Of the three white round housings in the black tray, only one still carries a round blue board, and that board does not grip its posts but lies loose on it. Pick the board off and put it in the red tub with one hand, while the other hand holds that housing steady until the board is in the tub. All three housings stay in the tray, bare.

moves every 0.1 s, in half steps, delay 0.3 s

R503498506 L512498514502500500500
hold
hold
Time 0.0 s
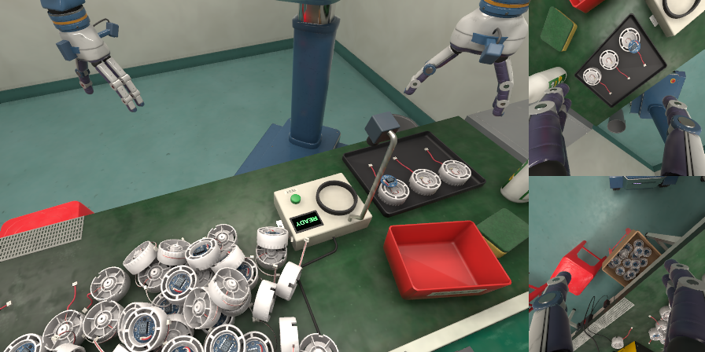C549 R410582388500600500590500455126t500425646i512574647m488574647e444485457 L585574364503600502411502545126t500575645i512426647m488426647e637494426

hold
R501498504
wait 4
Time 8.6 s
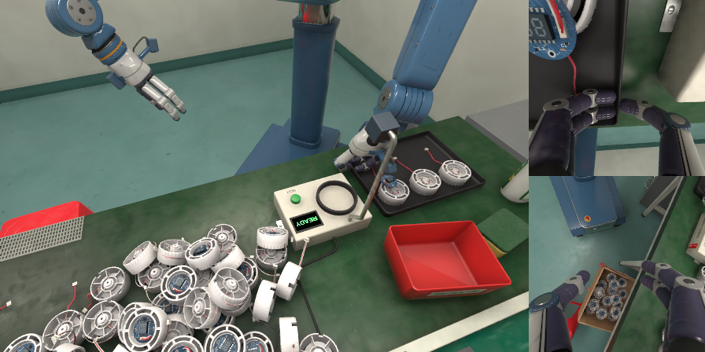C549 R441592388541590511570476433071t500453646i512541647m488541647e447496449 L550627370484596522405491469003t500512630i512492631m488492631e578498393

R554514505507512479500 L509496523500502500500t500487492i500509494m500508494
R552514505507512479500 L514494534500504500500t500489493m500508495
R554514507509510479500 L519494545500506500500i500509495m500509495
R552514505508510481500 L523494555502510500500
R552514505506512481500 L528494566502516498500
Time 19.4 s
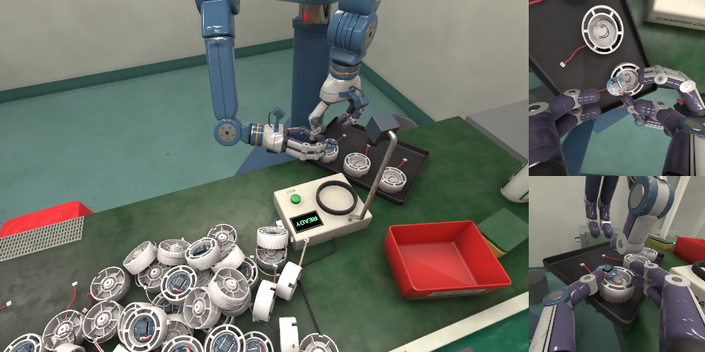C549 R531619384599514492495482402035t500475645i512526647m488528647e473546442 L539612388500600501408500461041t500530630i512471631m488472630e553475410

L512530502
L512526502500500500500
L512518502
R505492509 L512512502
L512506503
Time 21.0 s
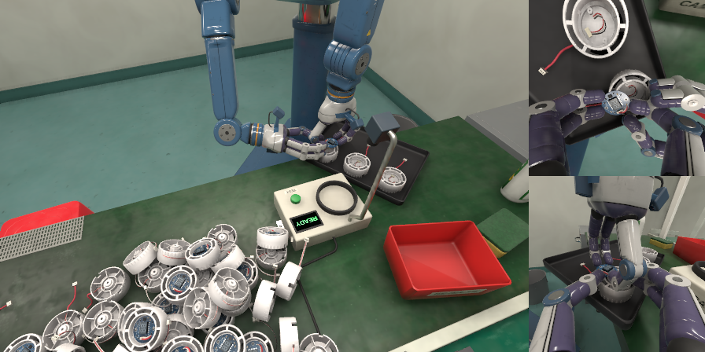C549 R531619384599514492495482402036t500474645i512526647m488528647e473546442 L539623387500600501408501460029t500524630i512479631m488478631e551485404

L512492502
L512484502m500504499
L512478503i500502499
L510472503i500502500m500502500
L510470501m500502500
L510472501498500500500
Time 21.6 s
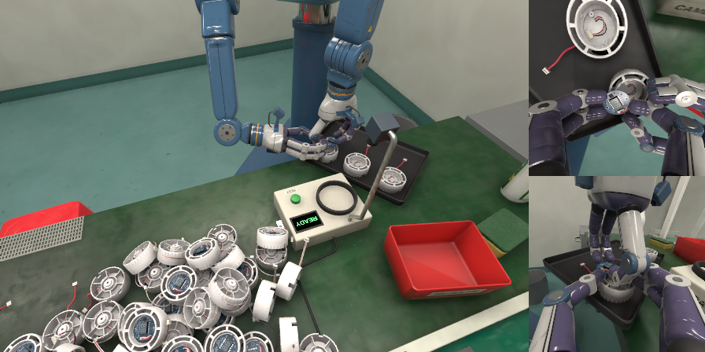C549 R531619384599514492495482402036t500474645i512526647m488528647e473546442 L539621387500600501408500460026t500523629i512480630m488480630e551483405

L510476501
L510482501
L508490501
hold
hold
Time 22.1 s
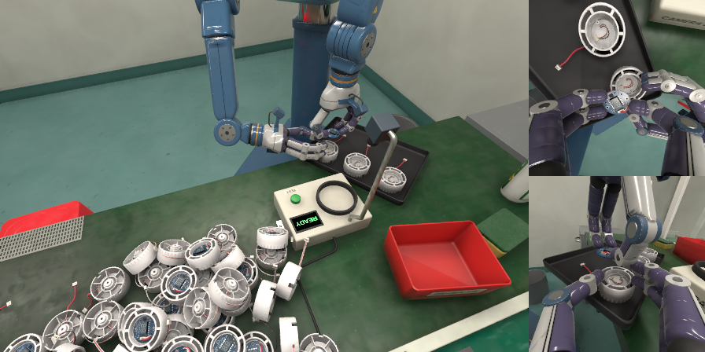C549 R531619384599514492495482402036t500474645i512526647m488528647e473546442 L539614387500600500408500460026t500523629i512481631m488480631e553477408

hold
L514494486500504500500
L520488468500510502500
L527484449500516502500
Rt500499500 L535482434498520500500
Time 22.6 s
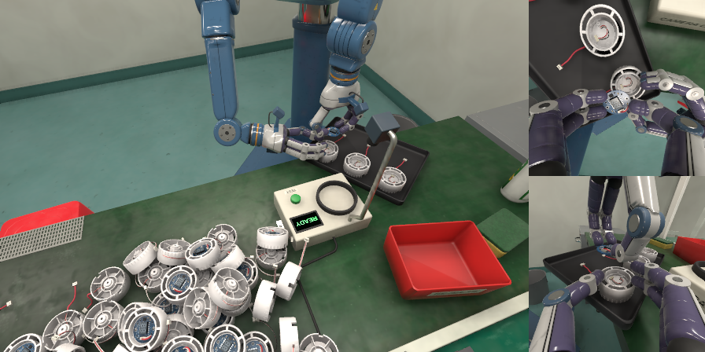C549 R531619384599514492495482402036t500474645i512526647m488528647e473546442 L539613387500600500408500461026t500523629i512481631m488480631e554476409

L542480421494522499500
L547480415492524501500i500502499m500503499
L549484414492526499500t500496499i500503499m500504499
L552486412490528499500
L552488412490528499500
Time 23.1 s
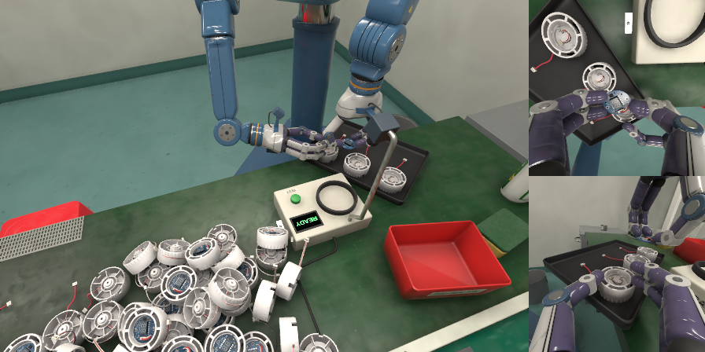C549 R531619384599514492495482402036t500474645i512526647m488528647e473546442 L547608367497600498402497480026t500523629i512481631m488480631e575478403

L552490412490528499500t500496498
L550494412490528497500
L548496409488528497500
L545496413488528498500
L545496413488528498500
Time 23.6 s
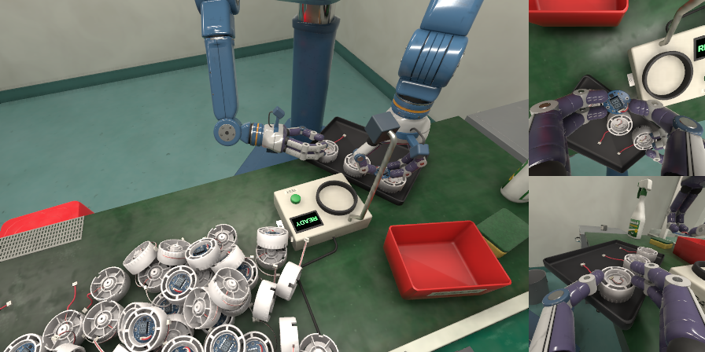C549 R531619384599514492495482402036t500474645i512526647m488528647e473546442 L558606343496600492400496504026t500523630i512481631m488480631e585484400

L543498415488526497500
L538498422488524497500
L533496432488522497500
L527494445488518497500
R505492509 L521494462490514497500
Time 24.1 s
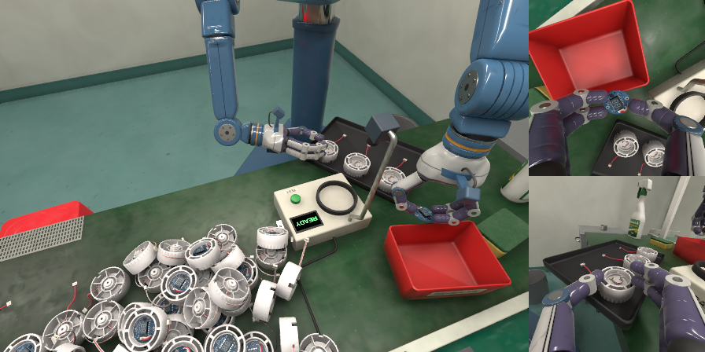C549 R531619384599514492495482402036t500474645i512526647m488528647e473546442 L569606318494599484405499530025t500523630i512481631m488480631e586496395

L517494478494510499500
L511496493496504499500t500497499i500502499m500503499
hold
L505496509
hold
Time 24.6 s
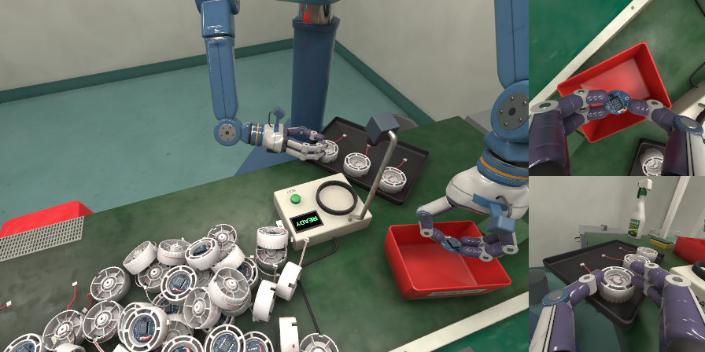C549 R531619384599514492495482402036t500474645i512526647m488528647e473546442 L574606304492597479410502544025t500523630i512481631m488480631e584507391

hold
hold
L507510507
L507526507
R503494508 L505546509
L503556508
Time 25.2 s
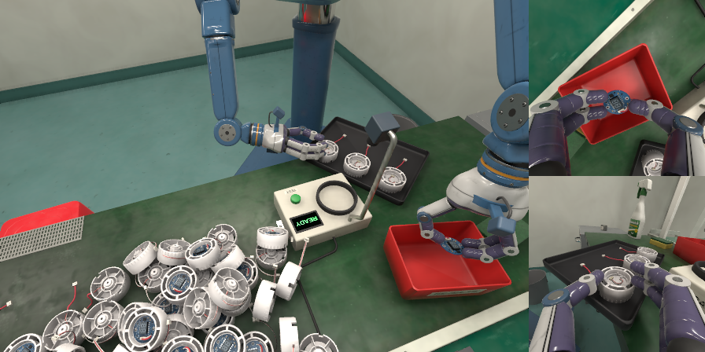C549 R531619384599514492495482402036t500473645i512526647m488528647e473546442 L574606304492597478410503544025t500523630i512481631m488480631e584508391

L503556510
L502548512500498500500
L504540515
L504532515
L504520513
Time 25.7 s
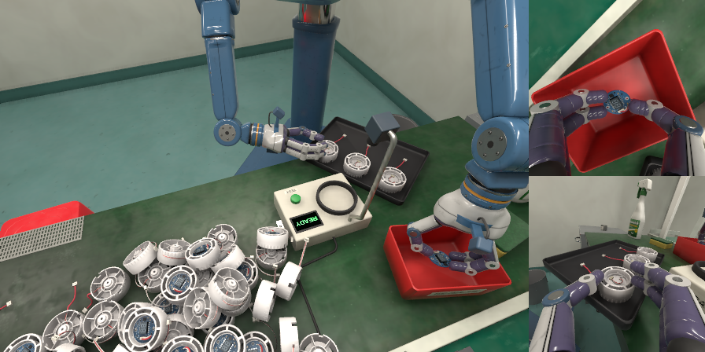C549 R531619384599514492495482402036t500473645i512526647m488528647e473546442 L574620304493597479410503543025t500523630i512481631m488480631e580521389

L504512513500500498500t500498499i500501500m500502500
L504504515t500499500m500501500
Lt500501500i500499500m500499500
L506494519500498500500t500502500i500498500m500498500
hold
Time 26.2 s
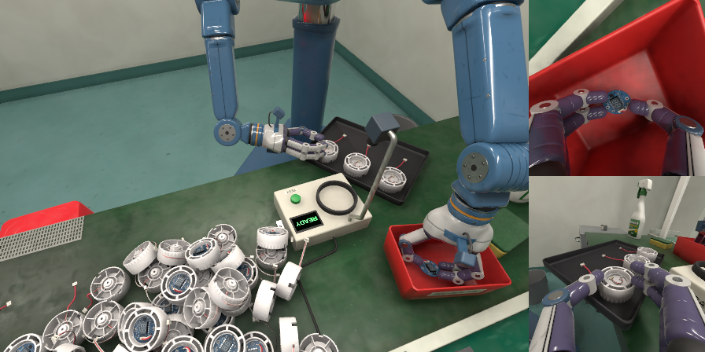C549 R531619384599514492495482402036t500473645i512526647m488528647e473546442 L573628304493598479410503543025t500523630i512481631m488480631e578528389

Lt500502500i500498500
Lt500504500i500496500m500496500
Lt500504500
Lt500504500
Lt500503500
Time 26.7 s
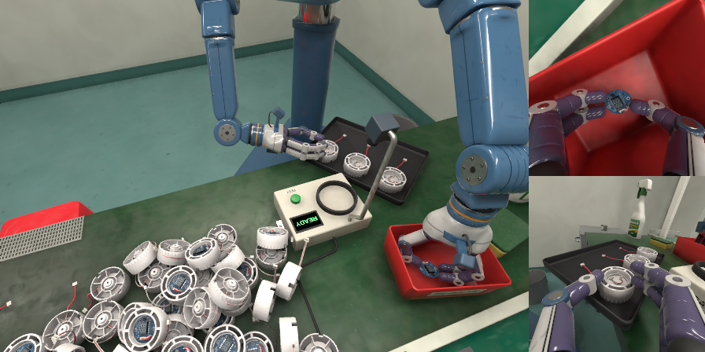C549 R531619384599514492495482402036t500473645i512526647m488528647e473546442 L574628303493598479410503543029t500525630i512479631m488479631e579528389

Lt500505501i500496500m500496500
Lt500504500
hold
L504496519t500500499
hold
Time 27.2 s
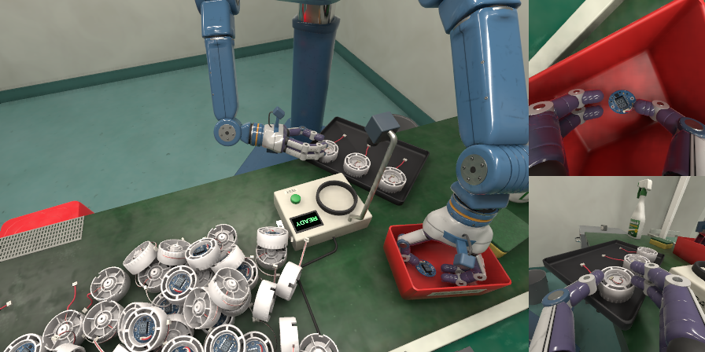C549 R531619384599514492495482402036t500473645i512526647m488528647e473546442 L574628303493598479410503543038t500530630i512475631m488475631e579528389

L503496521t500499499
Lt500498500
hold
Lt500501500i500497499m500498499
Lt500502500i500497500
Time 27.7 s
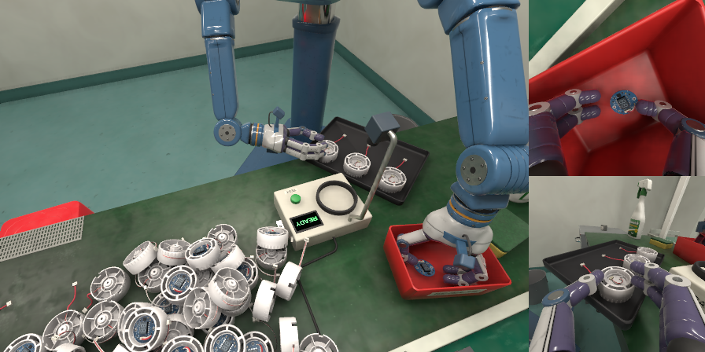C549 R531619384599514492495482402036t500473645i512526647m488528647e473546442 L573628303493598479410503543043t500532629i512472631m488472631e578528389

L505496521t500503500m500498500
hold
Lt500503504i500496502m500496503
L505494521t500503503m500497502
L505490521t500504506i500495505m500495505
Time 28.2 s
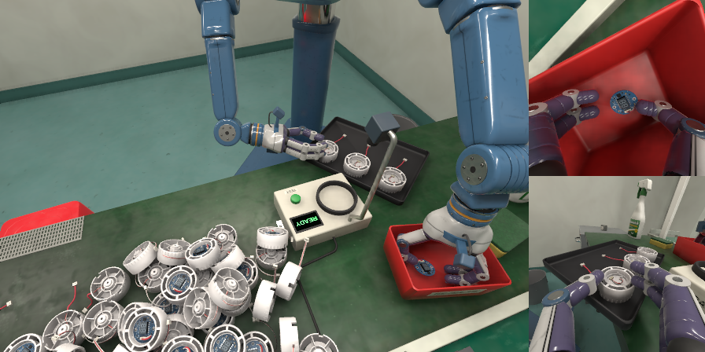C549 R531619384599514492495482402036t500473645i512526647m488528647e473546442 L573627303493598479410503543046t500533629i512470631m488470630e579528389

L506488519t500505507
L504490519i500496506m500495506
L504492519
L503494521
L505496521t500499499
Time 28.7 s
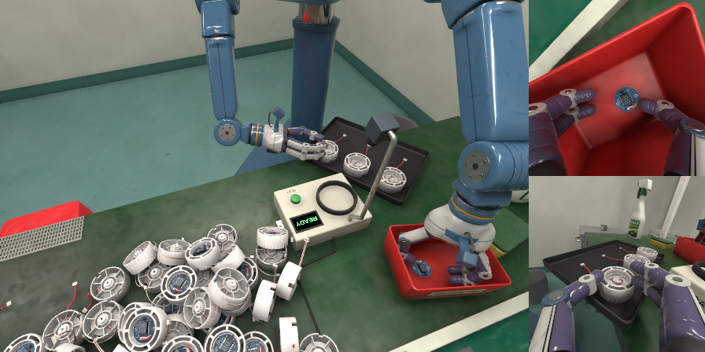C549 R531619384599514492495482402036t500473645i512526647m488528647e473546442 L574626303493597479410503543057t500538635i512464635m488465635e579526389

hold
hold
L504498519
Rt500499500 L504494519t500498498i500506492m500506492
Rt500496500i500503500m500502500 L504474517t500488491i500512491m500512491
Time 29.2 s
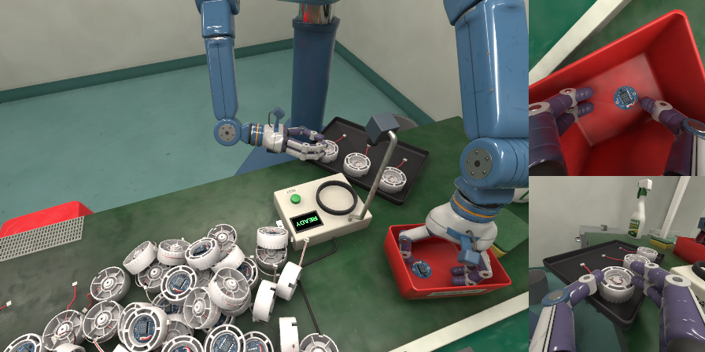C549 R531619384599514492495482402036t500473645i512526647m488528647e473546442 L574625303493597479410503543061t500539638i512462639m488461639e579525389

Rt500490500i500509500m500507500 L506450515498500500500t500489492i500511493m500512493
Rt500487501i500512500m500511500 L506422517t500492494i500510497m500510497
Rt500489500i500510500m500511500 L503408525502500498500t500497498i500511499m500512499
R503490508m500509500 L493430552510504501500t500498500i500505500m500505500
R501488510m500507500 L482468580516508502500t500497500i500505500m500505500
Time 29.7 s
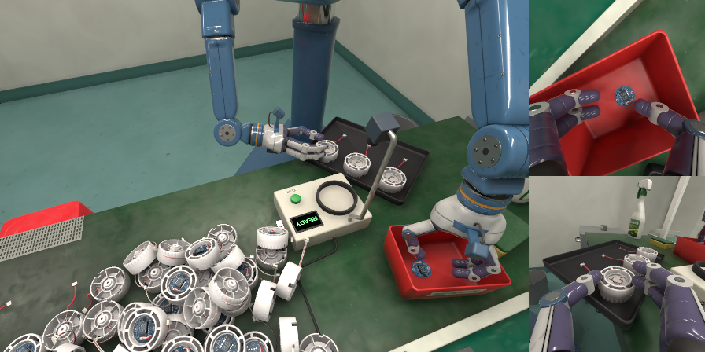C549 R531619384599514492495482402046t500468645i512531647m488530647e473546442 L573618303492597477410503543039t500529630i512473631m488473631e580519389

R491486509m500503500 L480490592518508502500t500496500i500503500m500503500
R477484509m500499500 L481502602520508503500i500501500m500501500
R462480511 L481506604520506503500t500496499i500501499m500501499
R450474514 L476504606520506501500t500495500i500501500m500501500
R443468519 L475502604518506500500t500495500
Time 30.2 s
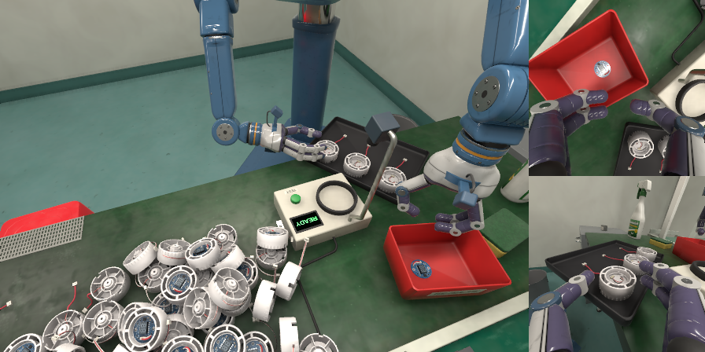C549 R529618384599514492495482402064t500459645i512539647m488542647e472545441 L568606319489599488413496549026t500525629i512482631m488482631e586499394

R439462520 L471500605516506502500t500499500i500501500m500502500
R440458525 L471498605516506502500t500498500m500501500
R444456527 L469496601516506500500t500499500i500502500m500501500
R448456528 L467498603516506500500t500501500i500500501
R450460526 L467498603514506500500t500499500i500500501m500499500
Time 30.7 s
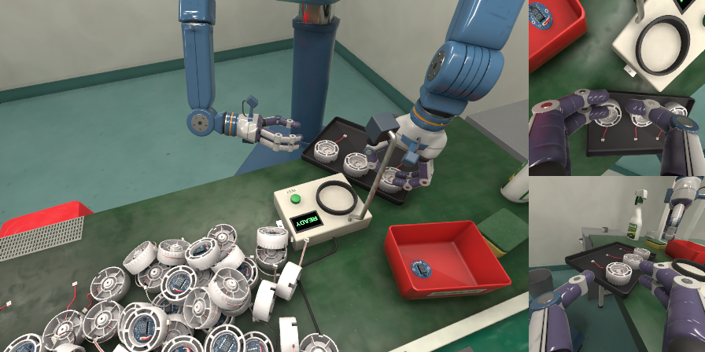C549 R514612387599514492495482402063t500459645i512539647m488540647e464536440 L559607347486599504417487554020t500520629i512483630m488483630e590489398

R457464523 L467500603514504498500i500499500m500499500
R465468520 L467502603515504496500
R476476515500500500500 L471506603515506496500
R484484512 L473512599513506494500
R493490507 L476518596513504492500
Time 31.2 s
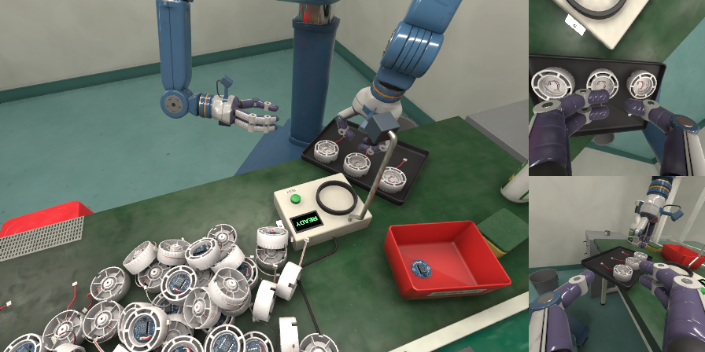C549 R500602393599514492494482402063t500459645i512539647m488540647e456523441 L548608374488598517420480556019t500518629i512483631m488483630e585481402

L479524590511502491500
L484528579507502491500
L490528561503502490500
L496524546503502492500
L498518532503500494500
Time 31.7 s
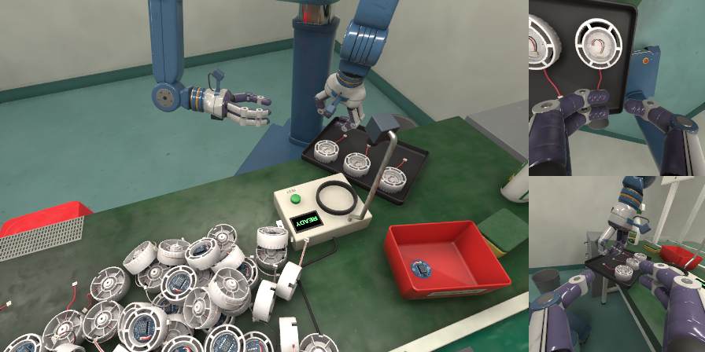C549 R496599395599514492494482402063t500459645i512539647m488540647e453520442 L541612400497596528420481557019t500518629i512482631m488483630e563478405

L500510518
L499504508500500500500
L499500504
hold
hold
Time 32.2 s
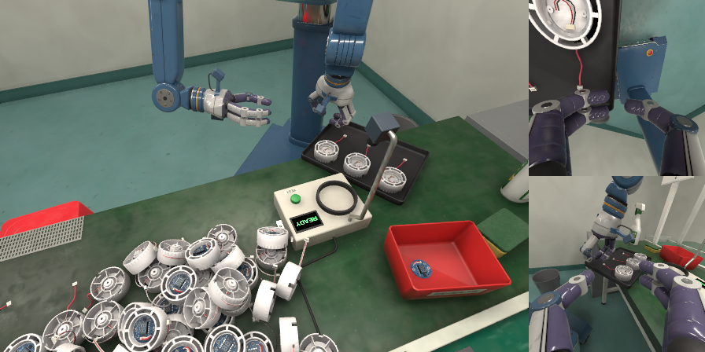C549 R496599395599514492495482402063t500459645i512539647m488540647e453520442 L540617408503596529420485558019t500518629i512482631m488483630e547481408

hold
L499498504
L497498506
hold
hold
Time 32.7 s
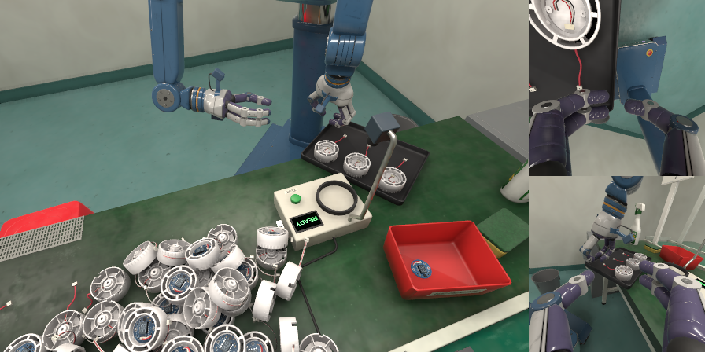C549 R496599395599514492495482402063t500459645i512539647m488540647e453520442 L540617408503596529420485558019t500518629i512482631m488483630e547481408

hold
L503508504
L507518509
L509526509498502498500
L507532511497502494500
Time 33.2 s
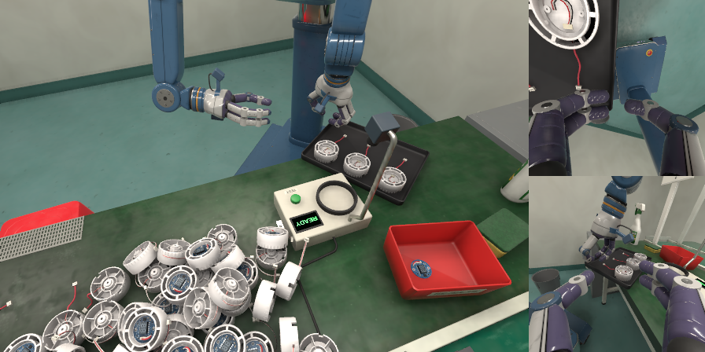C549 R496599395599514492495482402063t500459645i512539647m488540647e453520442 L540617409503596529420485558019t500518629i512482631m488483630e546481408

L503530510497500494500
L501524508497500496500t500495500i500505500m500505500
L499518506496500498500
L499514506i500505500m500505500
L499508506498500500500t500497500i500505500m500505500
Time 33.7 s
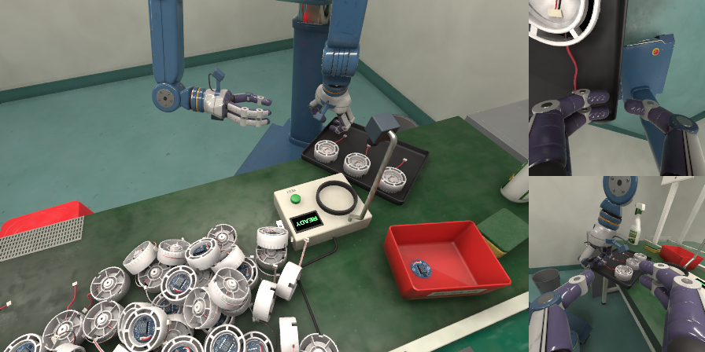C549 R496599395599514492495482402063t500459645i512539647m488540647e453520442 L541626410508596527420490559017t500517629i512483631m488483630e542488406

Lt500497500i500505500m500505500
Li500505500m500505500
L499500506t500497500i500505500m500505500
Lt500501500i500505500m500505500
Lt500498499i500501499m500501499
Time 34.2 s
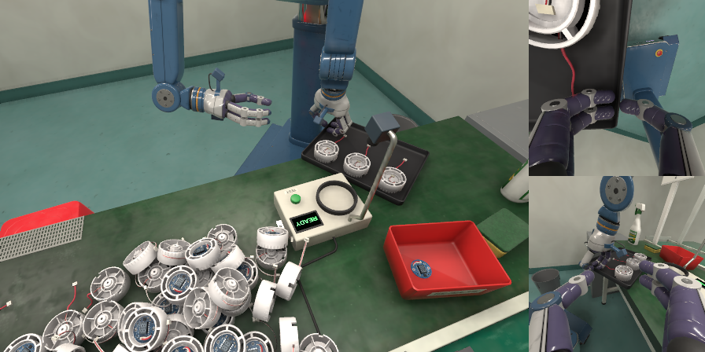C549 R496599395599514492495482402063t500459645i512539647m488540647e453520442 L542628410509596526420491559005t500512629i512490631m488490631e540490406

L499500504500496500500t500494495i500504496m500504496
L501500504500490500500t500489492i500507494m500507494
L504498502500486500500t500489493
L506498501502482500500t500489494i500508496m500509496
L510496499502476500500
